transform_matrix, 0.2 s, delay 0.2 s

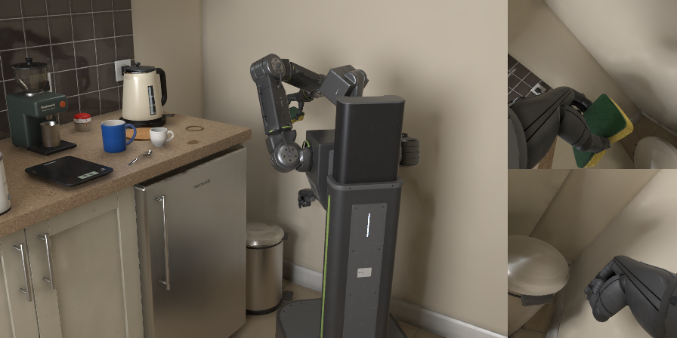R 563 23 499, 29 17 -94, 82 46 34, 0, tips 18 37 68, 14 40 105, 5 36 63, -8 34 56, -19 32 50. L 513 91 937, 25 18 -95, -78 -54 -31, 47, tips 13 -7 105, 17 -68 106, 3 -67 105, -11 -64 102, -23 -64 91. Camera -1706 630 1512, 93 -16 -34, -17 -99 1
right matrix: -0.494 0.819 0.293 0.563 0.870 0.464 0.169 0.023 0.002 0.338 -0.941 0.499; gripper: 0.000; thumb: 0.018 0.037 0.068; index: 0.014 0.040 0.105; middle: 0.005 0.036 0.063; ring: -0.008 0.034 0.056; little: -0.019 0.032 0.050
left matrix: 0.574 -0.779 0.254 0.513 -0.819 -0.545 0.179 0.091 -0.001 -0.311 -0.950 0.937; gripper: 0.047; thumb: 0.013 -0.007 0.105; index: 0.017 -0.068 0.106; middle: 0.003 -0.067 0.105; ring: -0.011 -0.064 0.102; little: -0.023 -0.064 0.091

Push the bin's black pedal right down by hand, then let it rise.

right matrix: -0.494 0.819 0.293 0.563 0.870 0.464 0.167 0.022 0.001 0.338 -0.941 0.469; ring: -0.008 0.033 0.057; little: -0.018 0.032 0.050
left matrix: 0.573 -0.779 0.254 0.514 -0.819 -0.545 0.179 0.092 -0.001 -0.311 -0.950 0.907; gripper: 0.032; thumb: 0.013 -0.014 0.105; index: 0.017 -0.065 0.105; middle: 0.003 -0.066 0.105; ring: -0.011 -0.062 0.102; little: -0.023 -0.063 0.091
